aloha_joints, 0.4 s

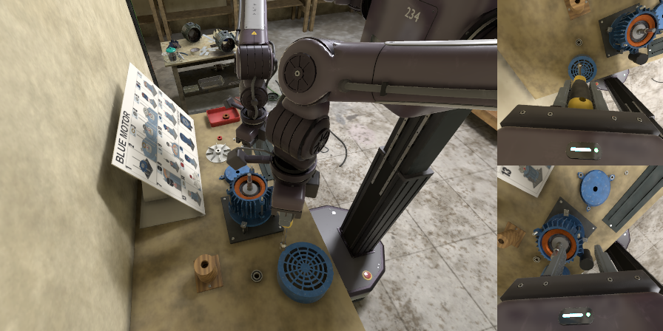R joints 96 19 -110 100 -71 2 36, 438 -46 257, 0 0 -100, -72 -69 0, 52. L joints 131 48 -131 113 -72 21 124, 448 247 387, -1 -1 -100, -42 -91 1, 33. Torso joints 913. Base. Camera 567 489 821, -13 -65 -75, -97 23 -3
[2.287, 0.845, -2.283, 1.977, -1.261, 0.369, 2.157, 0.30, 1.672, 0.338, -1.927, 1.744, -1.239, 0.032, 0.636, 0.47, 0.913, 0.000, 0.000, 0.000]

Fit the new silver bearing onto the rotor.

[2.291, 0.843, -2.280, 1.977, -1.264, 0.374, 2.160, 0.00, 1.738, 0.054, -1.947, 1.575, -1.203, 0.166, 0.628, 0.47, 0.911, 0.000, 0.000, 0.000]
